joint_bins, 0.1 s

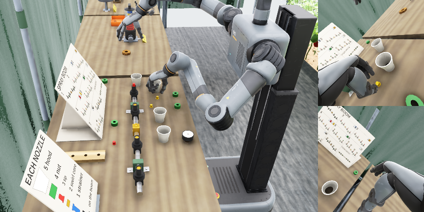R joints 64 85 -50 92 -96 65 -161, 615 -290 1087, 0 -2 -100, 99 10 0, 96, tips 17 -13 122, 29 106 123, 6 107 125, -18 107 121. L joints 41 32 -61 120 22 -83 58, 490 -45 901, 0 0 -100, -92 40 0, 26, tips 17 -25 123, 25 -68 125, 6 -68 124, -13 -40 67. Torso joints 641. Base. Camera 622 1250 1716, -9 -81 -57, -100 9 2

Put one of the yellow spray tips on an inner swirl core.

128 128 128 128 128 128 128 255 128 128 128 128 128 128 128 128 128 128 128 128 127 128 127 127 127 130 128 65 128 126 128 128 130 128 128 130 128 128 128 128 128 128 128 128
